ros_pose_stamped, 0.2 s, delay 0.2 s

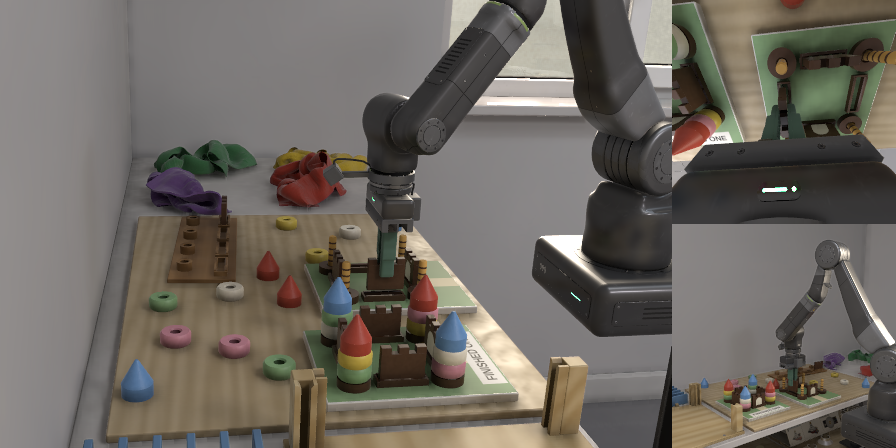R 495 60 898, 0 0 -100, 0 -100 0, 10. Base. Camera 796 1190 1339, -18 -93 -31, -98 18 4
pose: {position: {x: 0.4955, y: 0.0599, z: 0.8984}, orientation: {x: -1.000, y: 0.000, z: 0.001, w: 0.000}}
gripper: {position: 0.0097}
base: {forward: 0.0000, left: 0.0000, turn_left: 0.000}

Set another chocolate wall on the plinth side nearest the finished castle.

pose: {position: {x: 0.4956, y: 0.0586, z: 0.8915}, orientation: {x: -1.000, y: 0.000, z: 0.001, w: 0.000}}
gripper: {position: 0.0087}
